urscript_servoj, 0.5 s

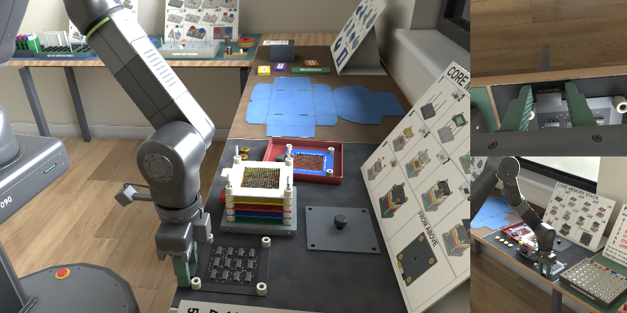R joints 4 58 86 0 36 -12, 566 -103 756, 0 0 -100, -13 99 0, 38. Torso joints 453. Base. Camera 789 -516 1241, -26 83 -50, 96 27 -4
servoj([0.0734, 1.0200, 1.4966, 0.0002, 0.6228, -0.2085])
rq_move(167)
set_torso([0.453])
set_base([0.000, 0.000, 0.0000])

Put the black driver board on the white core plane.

servoj([0.0744, 1.0012, 1.4976, 0.0005, 0.6413, -0.2098])
rq_move(255)
set_base([0.000, 0.000, -0.0001])
